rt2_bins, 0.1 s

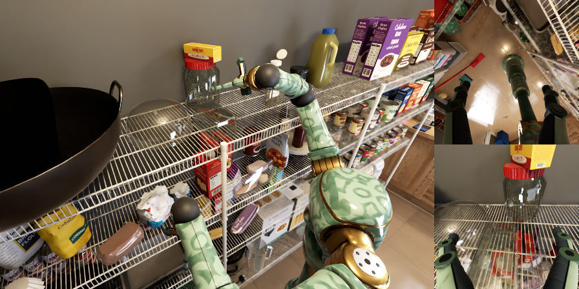R 388 -228 1872, 76 -54 -36, -59 -81 -2, 83, tips 0 -61 89, 0 58 91. L 399 168 1545, 0 0 -100, 0 -100 0, 83, tips 0 50 96, 0 -49 97. Camera 244 457 2122, 21 -79 -57, -97 -24 -2

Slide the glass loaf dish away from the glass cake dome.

0 127 139 116 130 129 122 0 128 128 128 128 128 128 128 128 128 128 128 128 0 128 128 128 128 128 128
